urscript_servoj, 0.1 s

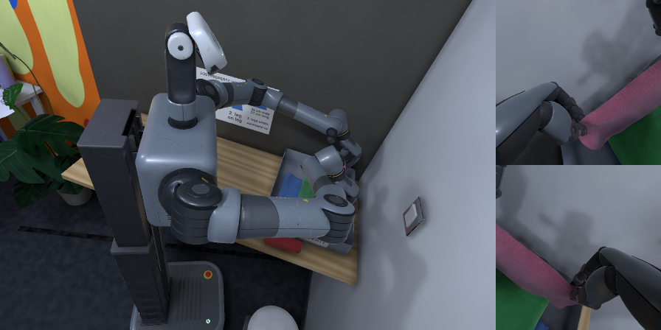R joints 85 21 -95 83 50 -81 114, 630 58 203, 3 -3 -100, 91 -42 4, 1, tips 15 35 124, 24 51 125, 6 56 125, -13 47 121. L joints 56 56 -59 78 76 -43 2, 727 255 207, 6 -1 -100, -87 48 -6, 0, tips 16 -35 124, 24 -51 124, 6 -52 125, -13 -48 121. Torso joints 758. Base. Camera 96 -531 954, 17 71 -69, 98 -11 14
servoj([1.4846, 0.3694, -1.6590, 1.4473, 0.8807, -1.4098, 1.9921]) # right
rq_move(251) # right
set_thumb([0.015, 0.035, 0.124]) # right
set_index([0.024, 0.051, 0.125]) # right
set_middle([0.006, 0.056, 0.125]) # right
set_ring([-0.013, 0.047, 0.121]) # right
servoj([0.9768, 0.9845, -1.0298, 1.3539, 1.3186, -0.7444, 0.0376]) # left
rq_move(254) # left
set_thumb([0.016, -0.035, 0.124]) # left
set_index([0.024, -0.051, 0.124]) # left
set_middle([0.006, -0.052, 0.125]) # left
set_ring([-0.013, -0.048, 0.121]) # left
set_torso([0.758])
set_base([0.000, 0.000, 0.0000])

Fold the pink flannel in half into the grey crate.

servoj([1.4760, 0.3580, -1.6717, 1.4282, 0.8623, -1.3899, 1.9830]) # right
rq_move(255) # right
set_thumb([0.023, 0.077, 0.102]) # right
set_index([0.022, 0.027, 0.112]) # right
set_middle([0.006, 0.042, 0.118]) # right
set_ring([-0.012, 0.048, 0.121]) # right
servoj([0.9654, 0.9800, -1.0352, 1.3499, 1.2881, -0.7302, 0.0750]) # left
rq_move(255) # left
set_thumb([0.022, -0.075, 0.102]) # left
set_index([0.022, -0.031, 0.114]) # left
set_middle([0.006, -0.038, 0.118]) # left
set_base([0.000, 0.000, -0.0004])
